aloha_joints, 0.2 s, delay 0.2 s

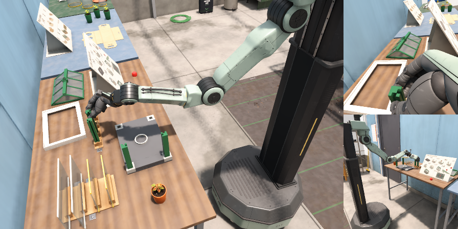R joints 1 40 68 -38 -66 104, 893 -128 135, 72 4 -69, 5 -100 0, 16, tips 19 36 148, 31 71 150, 8 72 149, -13 48 76. Torso joints 599. Base. Camera 723 781 857, -16 -72 -67, -96 27 -6
[0.023, 0.704, 1.187, -0.660, -1.145, 1.817, 0.14, 0.019, 0.036, 0.148, 0.031, 0.071, 0.150, 0.008, 0.072, 0.149, -0.013, 0.048, 0.076, 0.599, 0.000, 0.000, 0.000]

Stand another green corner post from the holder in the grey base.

[0.023, 0.724, 1.234, -0.643, -1.198, 1.773, 0.01, 0.022, 0.060, 0.141, 0.029, 0.059, 0.146, 0.008, 0.061, 0.146, -0.013, 0.049, 0.071, 0.599, 0.000, 0.000, 0.000]
